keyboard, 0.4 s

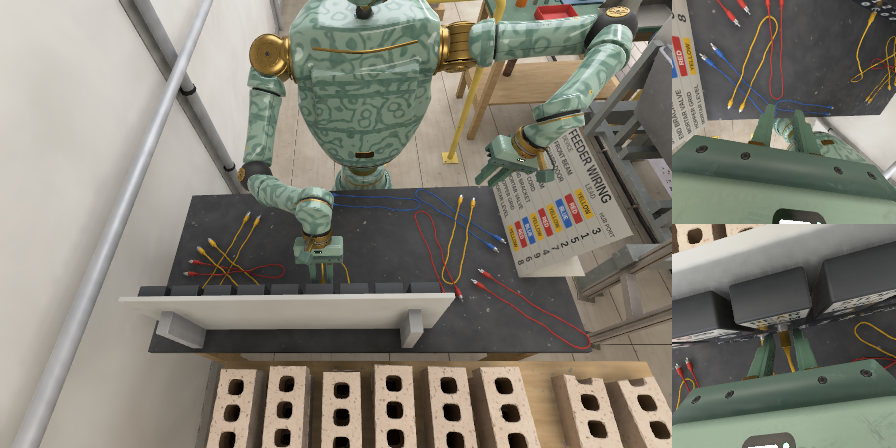R -89 769 287, 0 87 -50, -100 0 1, 26. L 321 657 495, -34 94 2, -94 -34 5, 26. Base. Camera 969, -6 86 51, 100 7 0

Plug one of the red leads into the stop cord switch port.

R> r10 w10
